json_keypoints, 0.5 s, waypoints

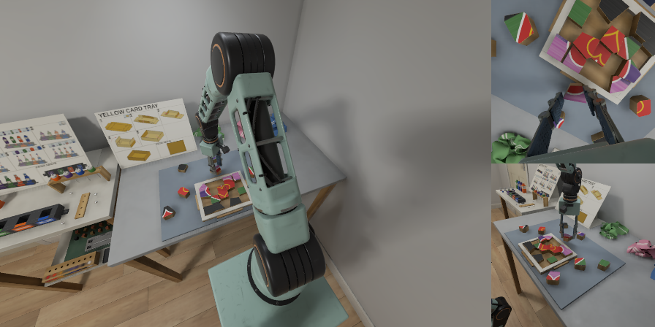R 535 21 75, 1 0 -100, -70 71 -1, 47. Base. Camera -9 103 703, 60 -27 -75, -41 -91 0
{"arm": {"points": [534.0, 20.8, 194.8, 559.1, -3.3, 75.1, 511.9, 44.4, 74.5]}, "base": [0.0, 0.0, 0.000]}

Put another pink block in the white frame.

{"arm": {"points": [481.8, 68.2, 193.1, 493.9, 42.1, 73.0, 470.0, 94.9, 73.1]}, "base": [0.1, 0.0, 0.000]}
